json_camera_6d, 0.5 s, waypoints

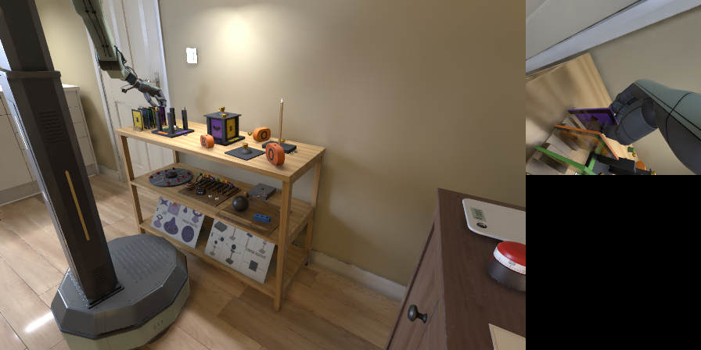R -646 -421 1586, 47 88 7, 52 -34 78, 14, tips 19 40 149, 31 72 150, 8 72 150, -13 48 80. Base. Camera 1185, 3 -91 -42
{"arm": {"position": [-0.646, -0.421, 1.586], "rotation": [-0.716, 0.328, 0.616, 0.518, -0.341, 0.784], "gripper": 0.014, "thumb": [0.019, 0.040, 0.149], "index": [0.031, 0.072, 0.150], "middle": [0.008, 0.072, 0.150], "ring": [-0.013, 0.048, 0.080]}, "base": [0.000, 0.000, 0.000]}

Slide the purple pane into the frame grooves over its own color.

{"arm": {"position": [-0.646, -0.421, 1.586], "rotation": [-0.718, 0.325, 0.616, 0.518, -0.342, 0.784], "gripper": 0.000, "thumb": [0.022, 0.059, 0.144], "index": [0.028, 0.063, 0.147], "middle": [0.006, 0.063, 0.146], "ring": [-0.013, 0.049, 0.079]}, "base": [0.000, 0.000, 0.000]}
